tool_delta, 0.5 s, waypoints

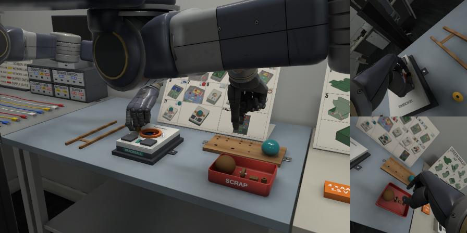R 153 228 645, 0 100 0, 48 0 88, 12, tips 15 28 124, 15 66 126, 6 44 74, -10 40 66, -21 39 59. L -115 333 851, 1 100 0, 49 -1 87, 6, tips 18 -32 106, 18 -61 108, 7 -45 63, -10 -43 56, -22 -42 51. Base. Camera 382, 0 32 95, 100 0 0

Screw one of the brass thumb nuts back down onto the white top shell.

R500500500500500500499t500500500i500500500m500500500r500500500l500500500 L499500500500500484506t499504500i499496500m500501501r500500500l500500500 B500500500
